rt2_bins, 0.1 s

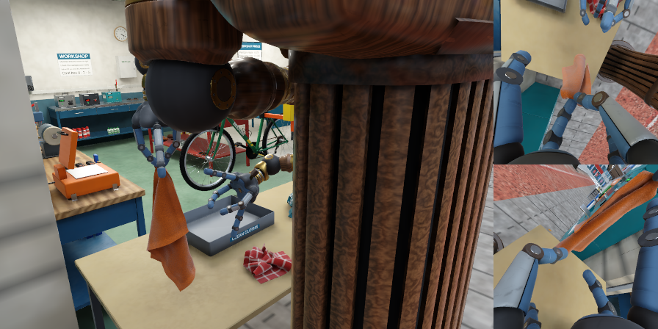R 539 -123 308, 0 94 -35, 100 0 0, 50, tips 0 -35 179, 146 0 158, 0 35 179, -144 0 159. L 552 66 517, 0 0 -100, -45 -89 0, 0, tips 0 8 178, 116 0 177, 1 -10 178, -116 0 177. Base. Camera -329 498 789, 72 -63 -29, -66 -75 -3

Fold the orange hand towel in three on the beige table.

0 130 132 127 130 129 126 190 128 128 128 128 128 128 128 128 128 128 128 128 129 128 128 128 128 139 255 128 128 128 128 128 128 128 128 128 128 128 128 128 128 128
